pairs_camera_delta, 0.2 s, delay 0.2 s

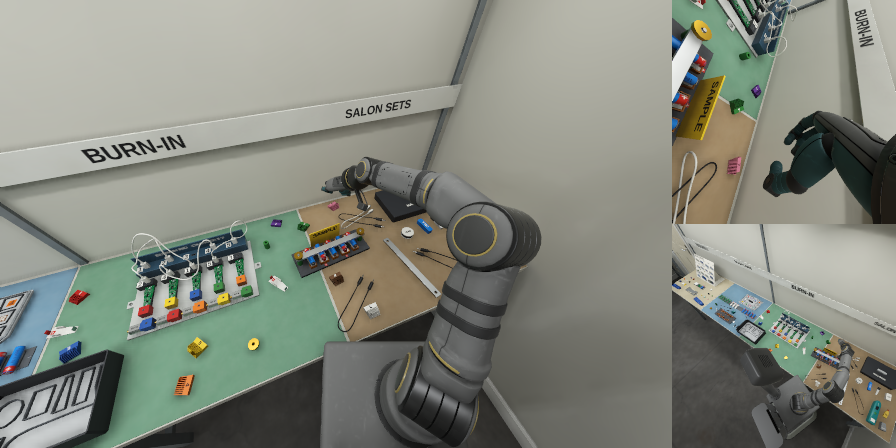R 5 -103 753, 12 17 98, -97 -17 15, 17, tips 14 19 91, 14 60 92, 5 37 62. Base. Head 0 48. Camera 699, 0 -67 -74

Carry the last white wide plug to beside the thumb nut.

position x=+1 y=+0 z=+0 rotation rx=+0.1 ry=+0.0 rz=+0.0 grip=+1 thumb thumb_x=+0 thumb_y=-1 thumb_z=+0 index index_x=+0 index_y=+0 index_z=+0 middle middle_x=+1 middle_y=+0 middle_z=+0 | base forward=+14 left=-68 turn_left=-7.6
